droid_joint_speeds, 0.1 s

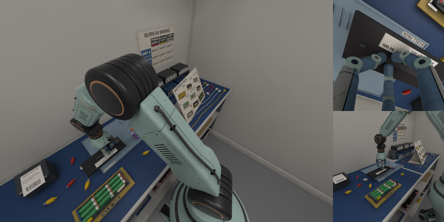R joints -17 27 102 -4 43 -71, 468 141 87, 2 -1 -100, -2 100 -1, 11, tips 0 -13 146, 13 7 146, -12 7 146. Torso joints 286. Base. Camera 26 149 680, 47 -53 -70, -75 -66 0

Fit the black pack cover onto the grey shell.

[-0.39, -0.37, 0.77, -0.10, -0.36, 0.54, 1.00, 0.000, 0.000, 0.000, 0.000, 0.000, 0.000, 0.000, 0.000, 0.000, 0.000, 0.000, 0.000, 0.00]
